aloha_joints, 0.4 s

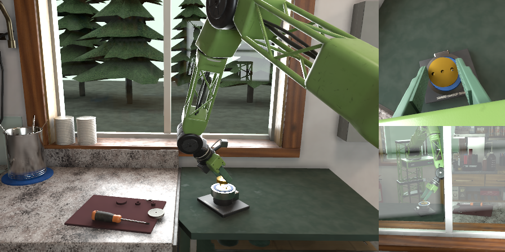R joints 7 60 95 -67 45 -37, 902 -261 111, -4 -65 -76, -100 5 0, 51. Torso joints 884. Base. Camera 70 490 581, 79 -56 -24, -57 -82 1
[0.121, 1.044, 1.659, -1.165, 0.791, -0.644, 0.49, 0.884, 0.000, 0.000, 0.000]

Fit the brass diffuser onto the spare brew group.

[0.122, 1.057, 1.657, -1.176, 0.785, -0.630, 0.39, 0.885, 0.000, 0.000, 0.000]
